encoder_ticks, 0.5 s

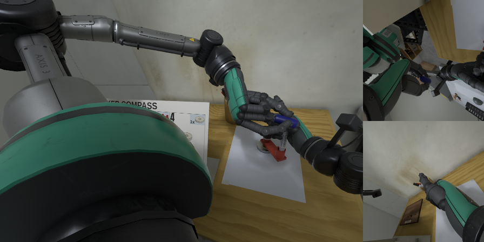R joints 71 -10 -81 62 141 -17 3, 426 377 134, -56 82 -7, 83 56 -3, 0, tips 65 95 79, 23 47 60, 5 47 60, -12 43 59, -29 42 58. L joints 39 128 -39 126 -1 66 -32, 378 264 234, 64 -72 -27, 72 44 54, 9, tips 16 -35 124, 24 -61 126, 6 -56 125, -10 -43 56, -22 -42 51. Torso joints 174. Base. Head 67 32. Camera 129 83 463, 21 78 -59, 90 -39 -20
2850,1936,1125,2750,3651,1852,2077,0,65,95,79,23,47,60,5,47,60,-12,43,59,-29,42,58,2489,3507,1603,3478,2035,2799,1681,9,16,-35,124,24,-61,126,6,-56,125,-10,-43,56,-22,-42,51,174,0,0,2048,2814,2413

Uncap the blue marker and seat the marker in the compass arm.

2825,1926,1140,2727,3643,1837,2052,0,63,96,79,23,48,58,5,48,58,-12,44,57,-29,43,57,2489,3507,1604,3478,2035,2798,1681,0,18,-45,121,22,-51,122,6,-55,125,-10,-43,56,-21,-42,51,174,0,0,2048,2814,2413
